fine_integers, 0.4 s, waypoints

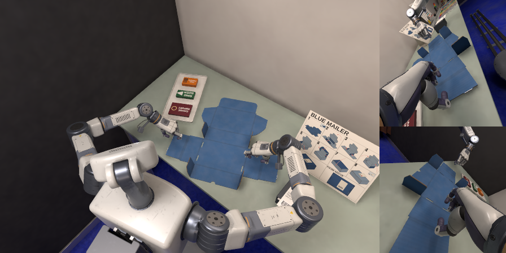R 544 -213 65, -1 13 -99, -10 99 14, 26, tips 16 19 106, 16 78 107, 6 44 74, -10 40 66, -21 39 60. L 502 218 64, 1 -13 -99, -10 99 -13, 26, tips 15 -20 106, 16 -78 108, 6 -43 74, -10 -40 66, -22 -39 60. Base. Camera -146 -382 1352, 47 35 -81, 45 -89 -12
54432,-21340,6454,1560,-31230,-2117,2642,1561,1929,10565,1594,7776,10730,627,4367,7398,-1010,4045,6621,-2143,3918,5964,50198,21791,6412,-1592,31296,-2116,2602,1509,-1958,10550,1598,-7794,10775,591,-4327,7417,-981,-4022,6578,-2157,-3903,5960,0,0,0

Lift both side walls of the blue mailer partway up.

54711,-24396,3444,1527,-31200,-2300,2867,1568,1673,10666,1552,7780,10721,627,4364,7329,-1012,4039,6621,-2100,3919,5894,49817,24739,3371,-1577,31249,-2350,2882,1601,-1708,10622,1598,-7785,10771,597,-4279,7436,-983,-4024,6587,-2137,-3905,5966,10,9,3
